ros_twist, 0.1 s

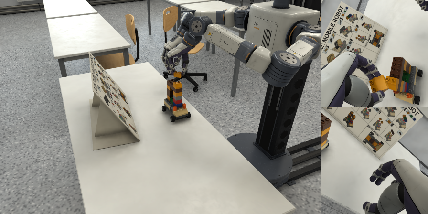R 510 -210 923, 0 0 -100, 100 -2 0, 43, tips 15 17 124, 24 76 126, 7 76 125, -10 40 66, -21 39 60. L 606 49 992, -1 9 -100, -67 73 8, 26, tips 15 -26 124, 24 -67 125, 7 -67 125, -10 -42 56, -22 -42 51. Base. Camera 1066 959 1455, -32 -78 -53, -92 39 -2

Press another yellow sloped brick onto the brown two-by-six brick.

right_twist: {linear: {x: 0.000, y: 0.000, z: 0.000}, angular: {x: 0.00, y: 0.00, z: 0.00}}
right_gripper: {position: 0.043}
right_thumb: {thumb_x: 0.000, thumb_y: 0.000, thumb_z: 0.000}
right_index: {index_x: 0.000, index_y: 0.000, index_z: 0.000}
right_middle: {middle_x: 0.000, middle_y: 0.000, middle_z: 0.000}
right_ring: {ring_x: 0.000, ring_y: 0.000, ring_z: 0.000}
right_little: {little_x: 0.000, little_y: 0.000, little_z: 0.000}
left_twist: {linear: {x: -0.010, y: -0.130, z: 0.037}, angular: {x: 0.02, y: 0.00, z: 1.52}}
left_gripper: {position: 0.011}
left_thumb: {thumb_x: 0.000, thumb_y: 0.000, thumb_z: 0.000}
left_index: {index_x: 0.000, index_y: 0.000, index_z: 0.000}
left_middle: {middle_x: 0.000, middle_y: 0.000, middle_z: 0.000}
left_ring: {ring_x: 0.000, ring_y: 0.000, ring_z: 0.000}
left_little: {little_x: 0.000, little_y: 0.000, little_z: 0.000}
cmd_vel: {linear: {x: 0.000, y: 0.000}, angular: {z: 0.00}}
